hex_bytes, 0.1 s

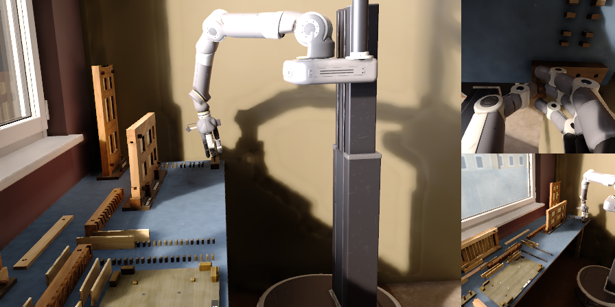R -99 448 2140, 18 98 5, -3 -5 100, 10, tips 0 -13 175, 30 4 176, 0 20 179, -30 5 176. Base. Camera 529, -1 21 98, 100 4 0

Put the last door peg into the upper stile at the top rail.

80770B7A68B684C7FAFFF800800800800800800800800800800800800800800800
